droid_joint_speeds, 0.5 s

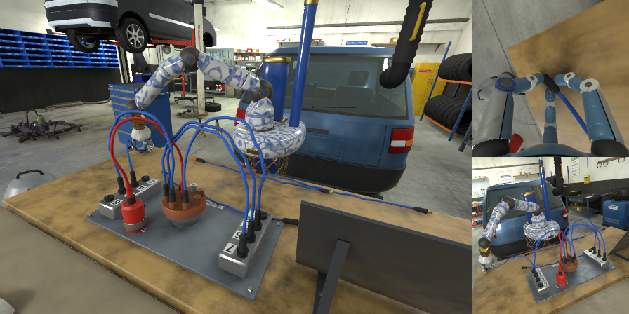R joints 55 62 -4 74 -28 45 -76, 293 -537 16, -29 -25 -92, 71 59 -38, 19, tips 0 -21 145, 14 8 145, -14 8 145. Torso joints 584. Base. Camera 1044 318 432, -84 -37 -39, -42 91 3

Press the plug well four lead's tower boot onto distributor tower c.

[0.01, -0.09, 0.01, 0.03, 0.01, 0.06, -0.04, 0.99, 0.000, 0.000, 0.000, 0.000, 0.000, 0.000, 0.000, 0.000, 0.000, 0.000, 0.000, 0.000, 0.000]
